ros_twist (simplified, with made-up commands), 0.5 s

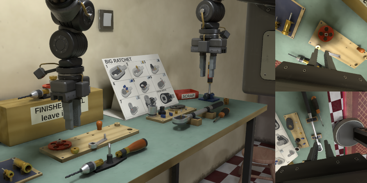R 444 -285 890, 1 0 -100, -100 0 -1, 22. L 585 182 794, 0 0 -100, 31 -95 0, 22. Camera -28 627 1033, 64 -74 -20, -76 -65 0

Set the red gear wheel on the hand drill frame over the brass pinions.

right_twist: {linear: {x: 0.000, y: 0.000, z: 0.000}, angular: {x: 0.00, y: 0.00, z: 0.00}}
right_gripper: {position: 0.022}
left_twist: {linear: {x: 0.081, y: 0.014, z: -0.050}, angular: {x: 0.01, y: 0.00, z: 0.21}}
left_gripper: {position: 0.022}
